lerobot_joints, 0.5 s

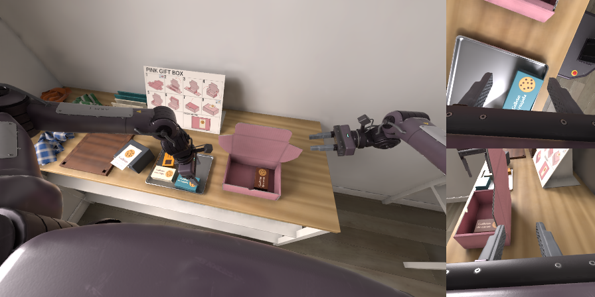R joints 76 45 -96 47 -64 69 8, 574 -251 1047, 0 92 -40, 100 0 0, 45. L joints 91 56 -115 118 -58 -8 72, 393 181 960, 4 -17 -98, -97 -24 0, 81. Torso joints 854. Base. Head 12 55. Camera 127 15 1554, 56 12 -82, 21 -98 0
{"right_j1.pos": 75.8, "right_j2.pos": 45.4, "right_j3.pos": -95.8, "right_j4.pos": 47.0, "right_j5.pos": -63.9, "right_j6.pos": 69.4, "right_j7.pos": 7.9, "right_grip.pos": 41, "left_j1.pos": 90.8, "left_j2.pos": 56.1, "left_j3.pos": -115.0, "left_j4.pos": 118.2, "left_j5.pos": -58.1, "left_j6.pos": -8.0, "left_j7.pos": 72.1, "left_grip.pos": 74, "t1.pos": 853.9, "forward.pos": 0.0, "left.pos": 0.0, "turn_left.pos": 0.0, "pan.pos": 12.0, "tilt.pos": 54.9}

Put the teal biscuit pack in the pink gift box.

{"right_j1.pos": 75.8, "right_j2.pos": 45.2, "right_j3.pos": -96.1, "right_j4.pos": 46.7, "right_j5.pos": -63.8, "right_j6.pos": 69.6, "right_j7.pos": 7.9, "right_grip.pos": 41, "left_j1.pos": 92.1, "left_j2.pos": 63.0, "left_j3.pos": -119.6, "left_j4.pos": 117.6, "left_j5.pos": -57.1, "left_j6.pos": -4.9, "left_j7.pos": 47.3, "left_grip.pos": 74, "t1.pos": 854.2, "forward.pos": 0.0, "left.pos": 0.0, "turn_left.pos": 0.0, "pan.pos": 12.0, "tilt.pos": 54.9}
